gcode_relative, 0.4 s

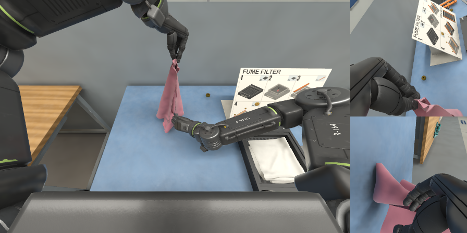R 434 -33 101, 80 -5 -60, 5 100 -1, 31, tips 12 18 104, 17 61 105, 3 61 105, -10 62 103, -23 64 91. L 484 -5 386, 0 0 -100, -57 82 0, 0, tips 9 -33 105, 19 -39 105, 4 -42 107, -10 -38 102, -23 -40 92. Base. Head 0 55. Camera 127 0 581, 57 0 -82, 0 -100 0

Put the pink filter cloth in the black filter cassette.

T1 G91 G1 X25.6 Y7.1 Z-9.8 A0.1 B-0.8 C-1.6 S30.9
T2 G91 G1 X-0.4 Y0.6 Z0.2
